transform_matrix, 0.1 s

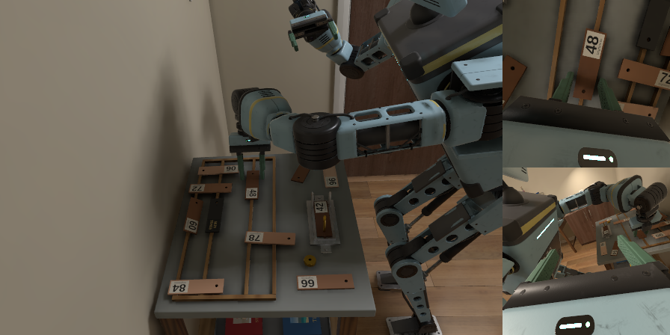R 370 -215 271, -14 98 -15, 98 11 -19, 110. L 568 108 23, 0 36 -93, 100 0 0, 46. Base. Camera 467 990 754, 9 -78 -62, -100 -5 -9
right matrix: 0.165 0.977 -0.139 0.370 0.175 0.109 0.978 -0.215 0.971 -0.185 -0.153 0.271; gripper: 0.110
left matrix: 0.000 1.000 -0.001 0.568 0.931 0.001 0.364 0.108 0.364 -0.001 -0.931 0.023; gripper: 0.046
base: 0.000 0.000 0.000

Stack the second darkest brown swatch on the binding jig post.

left matrix: 0.000 1.000 -0.001 0.568 0.932 0.001 0.364 0.108 0.364 -0.001 -0.932 0.023; gripper: 0.006
